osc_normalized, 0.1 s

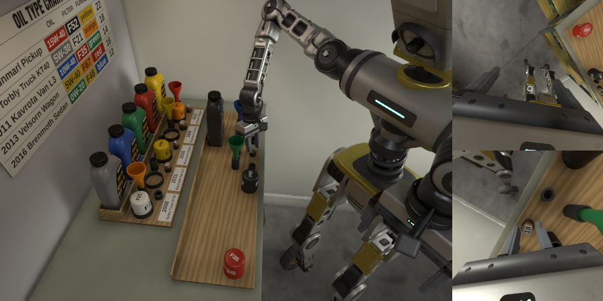R 192 -372 50, -2 18 -98, 99 13 0, 32. L 333 216 354, 0 0 -100, 0 -100 0, 110. Base. Camera 690 278 812, -36 -62 -69, -86 50 0

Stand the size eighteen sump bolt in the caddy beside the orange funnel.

[0.000, -0.001, -0.002, 0.000, 0.000, 0.000, 1.00, 0.000, 0.000, 0.000, 0.000, 0.000, 0.000, -1.00, 0.000, 0.000, 0.000]
